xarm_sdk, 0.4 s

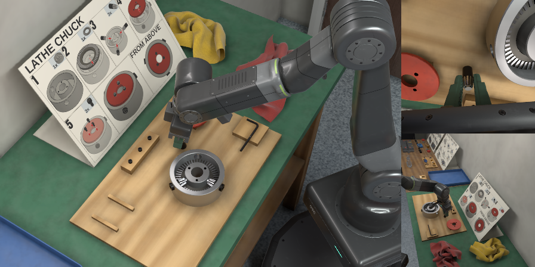R 453 -278 42, 14 -10 -98, 58 82 0, 17. Camera 715 489 1147, -23 -55 -80, -92 39 -1
arm.set_servo_cartesian([452.7, -278.3, 41.9, 179.9, 10.1, 144.7])
arm.set_gripper_position(133)

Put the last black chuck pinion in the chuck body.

arm.set_servo_cartesian([465.5, -286.7, 31.8, 180.0, 0.3, 144.7])
arm.set_gripper_position(115)
